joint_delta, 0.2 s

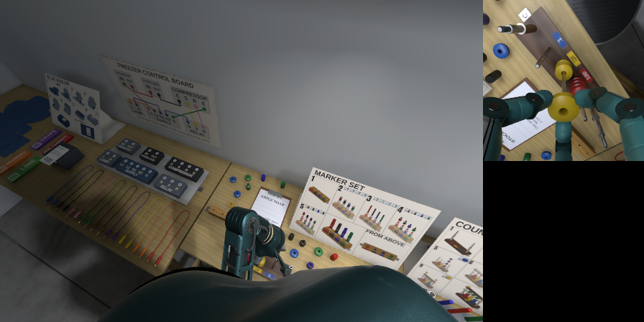R joints 42 -7 129 -43 -111 -115, 209 -213 968, 0 0 -100, 61 79 0, 28, tips 0 -22 152, 19 11 152, -20 11 152. Torso joints 799. Base. Head -35 52. Camera 92 -43 1687, 50 -35 -79, -57 -82 0

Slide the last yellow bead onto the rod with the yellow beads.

R501490481507521520485t500508497i488493495m512493495 B500500500 E500500
